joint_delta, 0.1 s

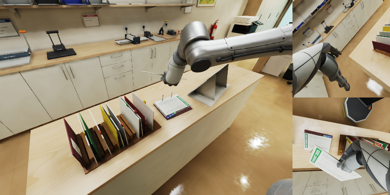R joints 106 81 -94 133 83 -60 -90, 620 -242 312, 90 -1 -44, -42 27 -86, 0, tips 18 45 133, 18 58 135, 7 48 68, -12 46 60. L joints 0 84 45 129 91 -99 35, 429 499 378, 0 0 -100, -100 -1 0, 104, tips 9 10 133, 25 -112 135, 6 -113 135, -11 -113 131. Torso joints 736. Base. Head -14 38. Camera 138 -20 588, 76 -19 -62, -24 -97 0

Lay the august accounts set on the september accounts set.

R408582467524320580411501t505540477i509461474m500500501r500500501 L500501499500499500500500 B500500500
